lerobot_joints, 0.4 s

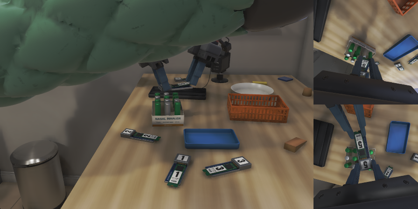R joints 111 34 -102 121 -95 83 -84, 677 -35 126, 32 -6 -94, -15 -99 1, 34. L joints 103 18 -99 83 121 -99 56, 770 -47 128, -38 6 -92, -15 -99 0, 21. Torso joints 467. Base. Camera 326 -696 359, 41 83 -37, 89 -45 -2
{"right_j1.pos": 110.7, "right_j2.pos": 33.6, "right_j3.pos": -101.9, "right_j4.pos": 120.8, "right_j5.pos": -95.1, "right_j6.pos": 83.0, "right_j7.pos": -84.2, "right_grip.pos": 31, "left_j1.pos": 103.2, "left_j2.pos": 17.8, "left_j3.pos": -99.3, "left_j4.pos": 82.8, "left_j5.pos": 121.4, "left_j6.pos": -99.3, "left_j7.pos": 55.8, "left_grip.pos": 19, "t1.pos": 467.3, "forward.pos": 0.0, "left.pos": 0.0, "turn_left.pos": 0.0}

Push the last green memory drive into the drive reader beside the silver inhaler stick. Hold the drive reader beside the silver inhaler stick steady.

{"right_j1.pos": 110.7, "right_j2.pos": 33.6, "right_j3.pos": -102.2, "right_j4.pos": 120.7, "right_j5.pos": -96.3, "right_j6.pos": 82.8, "right_j7.pos": -84.1, "right_grip.pos": 22, "left_j1.pos": 102.6, "left_j2.pos": 17.0, "left_j3.pos": -99.2, "left_j4.pos": 80.9, "left_j5.pos": 121.9, "left_j6.pos": -100.5, "left_j7.pos": 54.9, "left_grip.pos": 0, "t1.pos": 467.3, "forward.pos": 0.0, "left.pos": 0.0, "turn_left.pos": 0.0}
